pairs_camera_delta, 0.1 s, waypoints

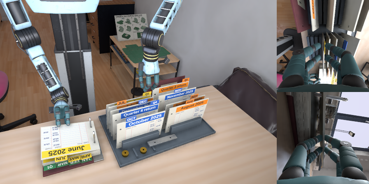R -314 140 844, 35 57 -74, 19 -82 -54, 0, tips 19 -7 131, 19 9 131, -19 9 131, -19 -8 130. L 40 -25 881, -6 81 59, 42 56 -72, 9, tips 19 13 131, 19 -13 131, -19 -13 131, -19 13 131. Base. Camera 1438, 6 -81 -59

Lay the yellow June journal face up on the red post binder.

R: position x=+1 y=-1 z=+0 rotation rx=-0.8 ry=-0.4 rz=-0.3 thumb thumb_x=+0 thumb_y=-2 thumb_z=+0 index index_x=+0 index_y=+1 index_z=+0 middle middle_x=+0 middle_y=+2 middle_z=+0 ring ring_x=+0 ring_y=-1 ring_z=+0 | L: position x=+0 y=+10 z=+3 rotation rx=+0.3 ry=+0.6 rz=-0.3 grip=-1 thumb thumb_x=+0 thumb_y=-2 thumb_z=-1 index index_x=+0 index_y=+4 index_z=-2 middle middle_x=+0 middle_y=+4 middle_z=-2 ring ring_x=+0 ring_y=-5 ring_z=-1 | base forward=+0 left=-1 turn_left=+0.0
